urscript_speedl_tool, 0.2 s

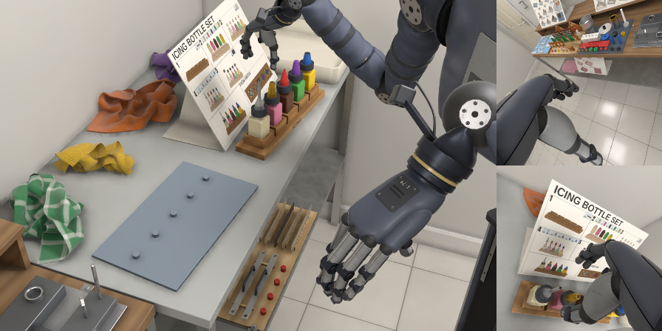R 29 730 1362, 0 100 1, -70 0 71, 70, tips 15 4 124, 24 89 125, 6 89 125, -10 40 66, -21 39 60. L 144 560 523, 0 100 0, 90 0 44, 96, tips 15 12 123, 21 -106 124, 4 -106 125, -13 -107 122, -28 -104 102. Camera 997, 0 62 79, 100 0 0

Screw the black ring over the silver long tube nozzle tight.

halt
